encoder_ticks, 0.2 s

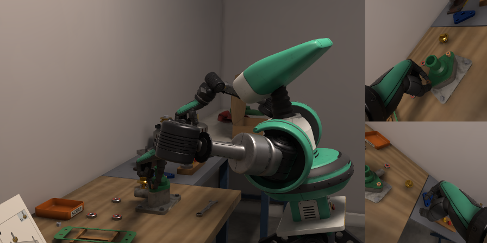R joints 122 72 -81 129 -99 87 -123, 465 -213 204, -1 1 -100, 100 1 -1, 14, tips 15 26 124, 15 67 125, 6 44 74, -10 40 66, -21 39 60. L joints 124 48 -105 126 69 -62 61, 486 58 89, 1 0 -100, -91 41 -1, 1, tips 15 -35 124, 16 -60 125, 6 -44 73, -10 -40 65, -22 -39 59. Torso joints 162. Base. Camera -102 1554 575, 31 -94 -17, -95 -31 1
3439,2864,1130,3513,927,3039,645,14,15,26,124,15,67,125,6,44,74,-10,40,66,-21,39,60,3455,2600,857,3476,2831,1348,2740,1,15,-35,124,16,-60,125,6,-44,73,-10,-40,65,-22,-39,59,162,0,0,2048

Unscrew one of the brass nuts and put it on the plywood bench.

3434,2866,1127,3515,923,3035,646,14,15,26,124,15,67,125,6,43,73,-10,40,66,-21,39,60,3464,2506,853,3470,2784,1165,3067,0,16,-44,121,18,-49,122,6,-44,70,-10,-40,63,-21,-40,56,165,0,0,2048
